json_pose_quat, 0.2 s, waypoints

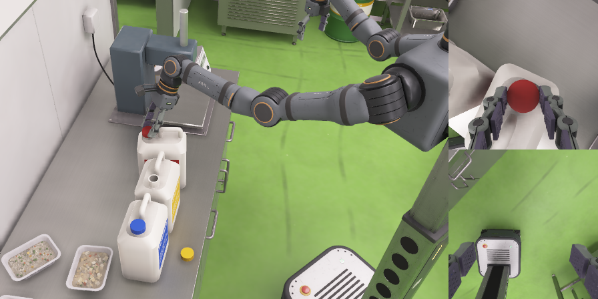R 642 -216 344, 0 0 -100, 0 -100 0, 106. L 648 503 242, 8 42 -91, 98 -18 0, 39. Camera -345 1098 1269, 53 -49 -70, -63 -77 6
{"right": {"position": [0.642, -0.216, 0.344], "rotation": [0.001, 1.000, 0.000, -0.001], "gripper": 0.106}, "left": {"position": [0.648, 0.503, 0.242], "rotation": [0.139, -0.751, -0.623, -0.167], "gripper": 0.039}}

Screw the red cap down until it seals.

{"left": {"position": [0.648, 0.504, 0.241], "rotation": [0.120, -0.802, -0.557, -0.179], "gripper": 0.034}}
